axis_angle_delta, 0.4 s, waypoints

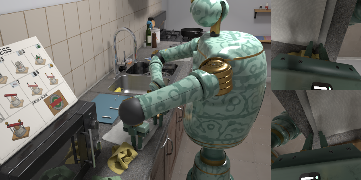R 284 -73 17, 0 0 -100, 95 -32 0, 23. L 356 138 16, 1 0 -100, -95 31 -1, 21. Base. Camera 128 1126 726, 20 -90 -39, -98 -21 -4

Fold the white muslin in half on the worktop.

right position: -0.5 0.1 0.0; rotation: 0.95 -0.12 -0.30 0.3; gripper: 3.5
left position: -0.5 0.1 0.0; rotation: 0.51 -0.85 -0.11 0.1; gripper: 3.1
base: 0.0 0.0 0.0
